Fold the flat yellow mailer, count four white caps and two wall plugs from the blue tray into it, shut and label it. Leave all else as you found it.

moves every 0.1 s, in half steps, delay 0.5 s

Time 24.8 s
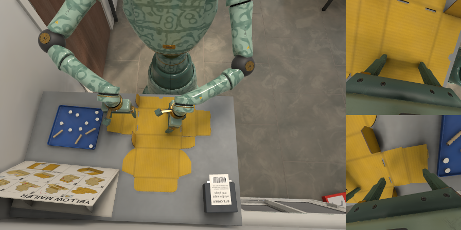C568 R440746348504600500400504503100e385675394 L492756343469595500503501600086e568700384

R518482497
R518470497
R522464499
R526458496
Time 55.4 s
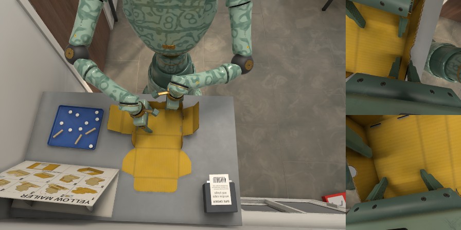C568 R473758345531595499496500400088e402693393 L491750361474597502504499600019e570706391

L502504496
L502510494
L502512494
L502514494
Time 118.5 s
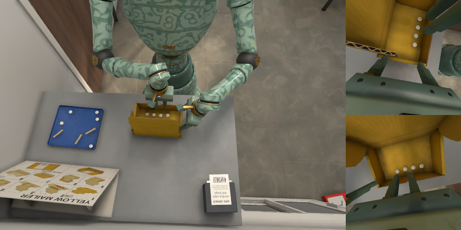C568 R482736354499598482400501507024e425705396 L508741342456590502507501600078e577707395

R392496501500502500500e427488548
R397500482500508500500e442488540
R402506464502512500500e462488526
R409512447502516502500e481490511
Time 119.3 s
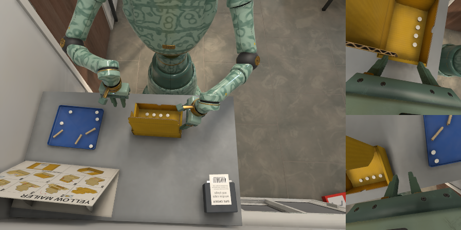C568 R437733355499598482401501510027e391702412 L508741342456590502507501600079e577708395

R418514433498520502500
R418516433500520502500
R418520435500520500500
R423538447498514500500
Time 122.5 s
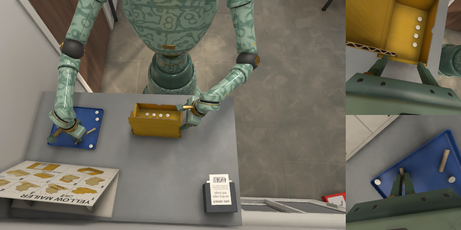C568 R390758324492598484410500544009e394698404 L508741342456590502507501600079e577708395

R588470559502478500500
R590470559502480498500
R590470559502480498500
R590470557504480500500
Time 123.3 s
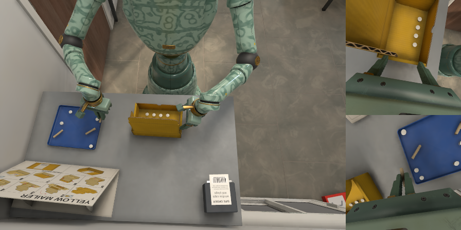C568 R422739345496598482402500522008e389703415 L508741342456590502507501600079e577708395

R609502477e583506445
R607508476500500500500e589508455
R592528470
R574552465
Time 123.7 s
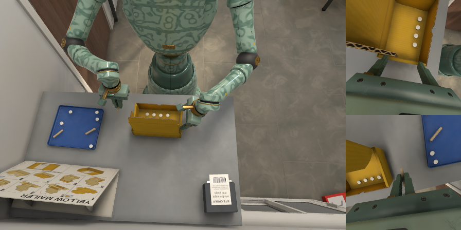C568 R441734356498598482400500509008e393703412 L508741342456590502507501600079e577707395

R550576461
R528590460
R510584469
R503562480
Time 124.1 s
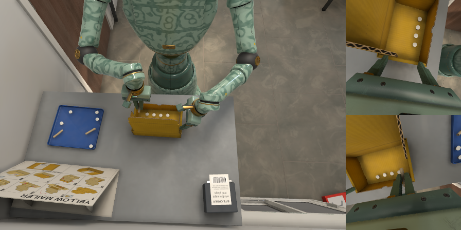C568 R464734353499599484400500507008e410705400 L508741342456590502507501600079e577707395

R499536490
R500514498498500498510
R498504500
R498502498500500500500
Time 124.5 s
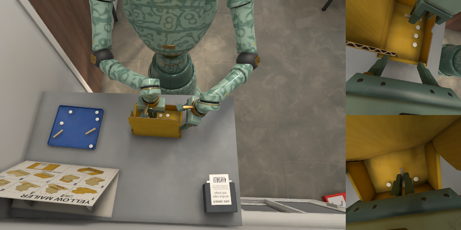C568 R476749345498599484400499507008e423708400 L508741342456590502507501600079e577708395

hold
R500500498
hold
hold
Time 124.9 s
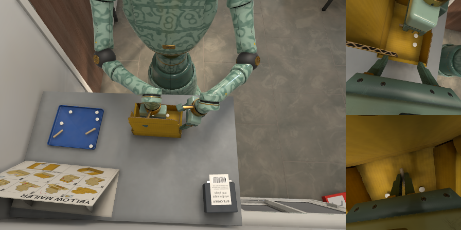C568 R477757343499598483400500507010e425709401 L508741342456590502507501600079e577708395

hold
R501456512
R500414526
R488398533e479488491
R468410534
R436440530
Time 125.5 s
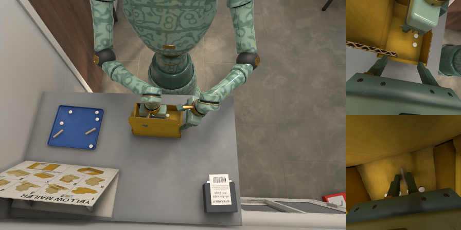C568 R476757343499598483400500507018e425709401 L508741342456590502507501600079e577708395

R405472526502500502504
R389488523
R387490521502500500507
R391494515502504500500
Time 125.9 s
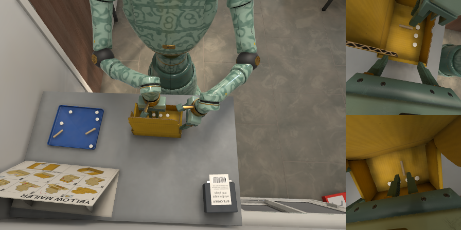C568 R476743347499598482400501507018e422709400 L508741342456590502507501600079e577707395

R398498504502508500503
R417502491502520502500
R437506480502532502500e479492511
R448508471500540502500e494496502
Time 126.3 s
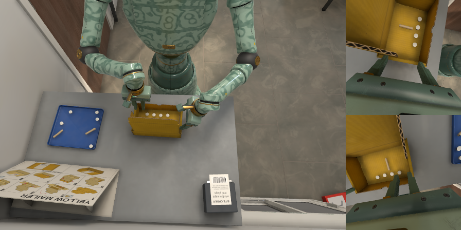C568 R459734354499598482400500507022e406706404 L508741342456590502507501600079e577707395

R452510467500540500500e498496498
R454510463500540500500e500494494
R454512463500540500500e501496490
R454510463500540500500e503496490
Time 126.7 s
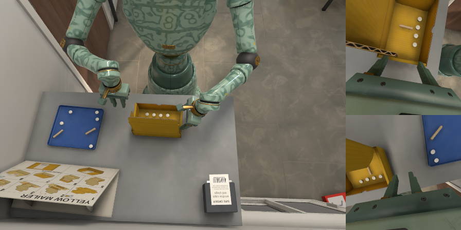C568 R438733355498598483401501514028e391702412 L508741342456590502507501600079e577707395

R454510463500540500500
R454510463500540502500
R454512465500540502500
R456512469498540500500
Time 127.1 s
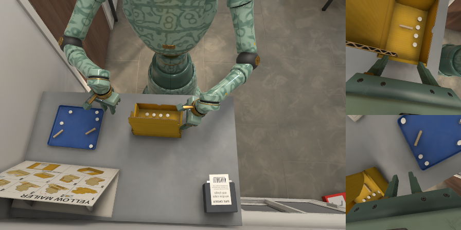C568 R427735349493599485409500542028e390701412 L508741342456590502507501600079e577707395

R458516472498536500500
R448538475500524500500
R443552477500512500500
R459540486
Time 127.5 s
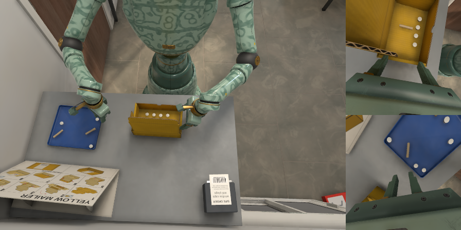C568 R418738341489599488425500567028e391700409 L508741342456590502507501600079e577707395

R484516493
hold
hold
hold
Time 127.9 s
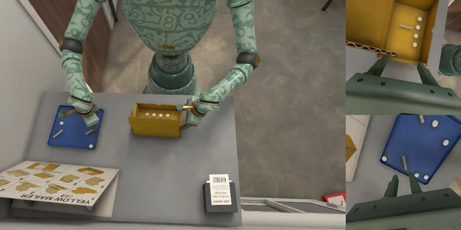C568 R408742335486599491444500583028e392699407 L508741342456590502507501600079e577707395

hold
hold
R498526500
R498548500500500500492
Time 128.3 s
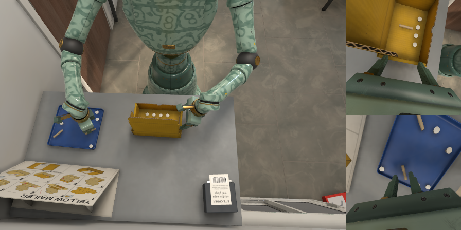C568 R402747333486599491446500584028e392699407 L508741342456590502507501600079e577707395

R500552500
R500538498
R500522498
hold
R500502500
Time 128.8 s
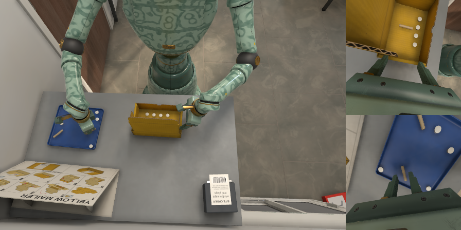C568 R402751333486599491446500584026e392700407 L508741342456590502507501600079e577707395

R500500500500500500480
hold
hold
hold
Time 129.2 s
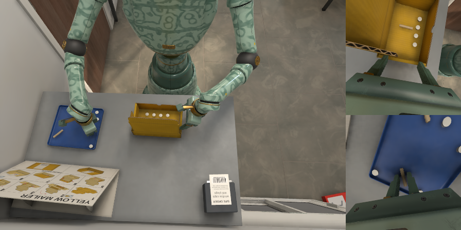C568 R402757333486599491446500584020e394702408 L508741342456590502507501600079e577707395

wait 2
R517472509500494500500
R535444520500488500500
R546446529500476500500
R548464531502466500500
R552474531502462500500
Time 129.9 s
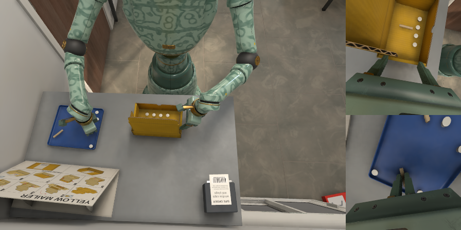C568 R402757334486599491446500584009e394702408 L508741342456590502507501600079e577707395

R554476531502460500500
R552476533502460500500
R552476533502460500500
R554476533502460500500
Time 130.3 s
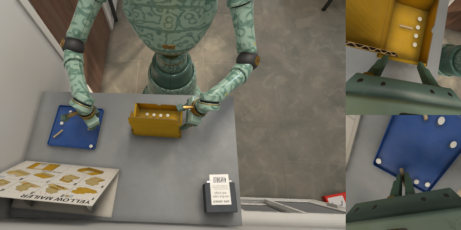C568 R408749337486598488438501578009e392702411 L508741342456590502507501600079e577707395

R554476533502460500500
R554476533500460500500
R554478533500460500500e506504498
R556480527502460500500e511506491
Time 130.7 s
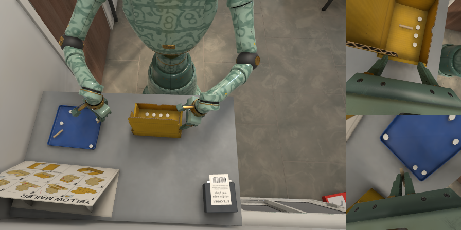C568 R419743344490598485419500558009e390702414 L508741342456590502507501600079e577707395

R561484520502462500500e519504483
R581488507502476500500e538504464
R600494496e561506448
R609500487e579508443
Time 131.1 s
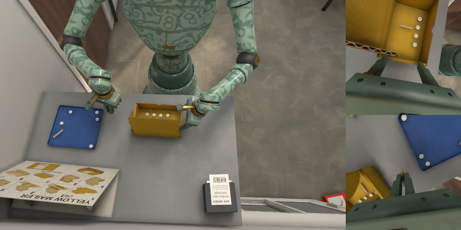C568 R430738352494598483405500532009e389702414 L508741342456590502507501600079e577707395

R611502481e585508449
R611502479e591504454
R607506478e594504464
R595526472
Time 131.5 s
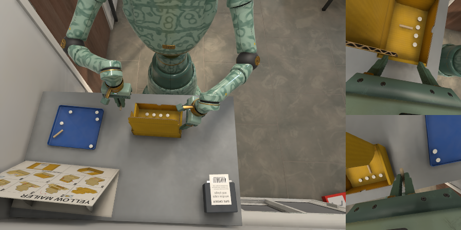C568 R444734356498598482400500508009e393703410 L508741342456590502507501600079e577707395

R578550465
R552576461
R528592460
R510584469
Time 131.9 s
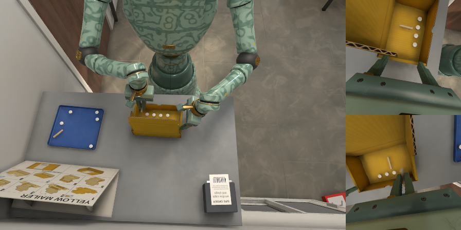C568 R467734353498599483400499508009e411704399 L508741342456590502507501600079e577707395

R503564480
R499536490
R498516496498500500510
R496504498
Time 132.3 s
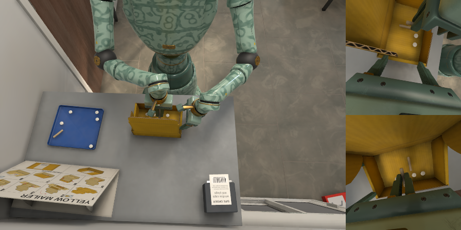C568 R484744346498599484400499508009e428706396 L508741342456590502507501600079e577707395

hold
hold
hold
hold
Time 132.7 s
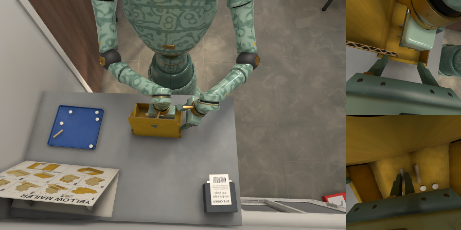C568 R486757342498599483400500508009e432707397 L508741342456590502507501600079e577707395

R505458510498486502500 L500524502
R509416521494472504500
R510396525492468506500e485486485 L500526502
R507402524492468508500
R505422516491466511500
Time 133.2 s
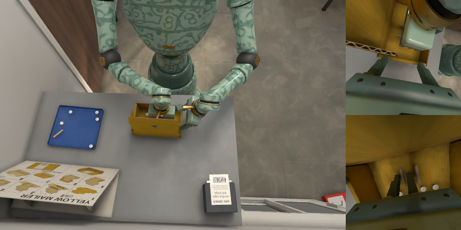C568 R485757342498598482400500508019e431707397 L508741342456590502507501600079e577707395

R502446508489466513509
R500460502489468515500
R500464500487468515509
R500462498487466515500
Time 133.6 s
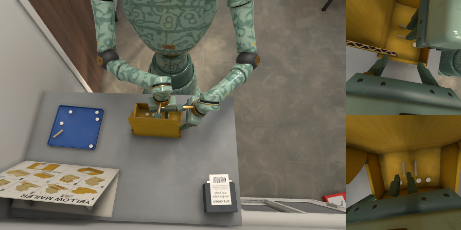C568 R487746345499598479400498495019e429706396 L508741342456590502507501600079e577707395

R500464498487466515509
R500464496489468515500e484468475
R500466496489468515508e482462473
R500464492489468515500
